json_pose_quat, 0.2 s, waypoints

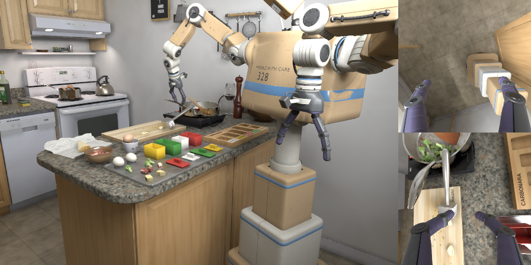R 119 -681 1108, -31 -24 -92, -21 96 -18, 40, tips 0 -28 146, 0 28 147. L 294 284 1140, 0 0 -100, 0 -100 0, 126, tips 0 75 146, 0 -74 147. Base. Camera 912 747 1376, -53 -81 -27, -84 54 1
{"right": {"position": [0.119, -0.681, 1.108], "rotation": [0.166, 0.091, -0.976, 0.105], "gripper": 0.040, "thumb": [0.000, -0.028, 0.146], "index": [0.000, 0.028, 0.147]}, "left": {"position": [0.294, 0.284, 1.140], "rotation": [0.000, 1.000, 0.000, -0.001], "gripper": 0.126, "thumb": [0.000, 0.075, 0.146], "index": [0.000, -0.074, 0.147]}, "base": [0.000, 0.000, 0.000]}

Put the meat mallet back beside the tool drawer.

{"right": {"position": [0.066, -0.700, 1.102], "rotation": [0.210, 0.090, -0.964, 0.133], "gripper": 0.038, "index": [0.000, 0.027, 0.147]}}
